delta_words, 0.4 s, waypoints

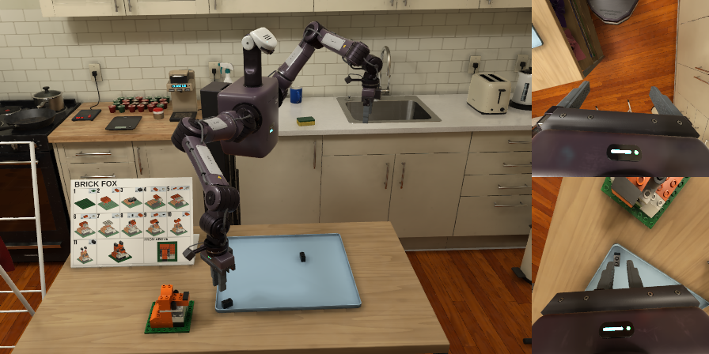R -152 904 1115, 0 100 0, -64 0 77, 22. L 401 639 1838, 0 100 0, 30 0 95, 110. Base. Camera 993, -1 44 90, 100 2 0

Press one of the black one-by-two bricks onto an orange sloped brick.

R right 18 down 34 away 4 cw 9 L right 0 B500500500
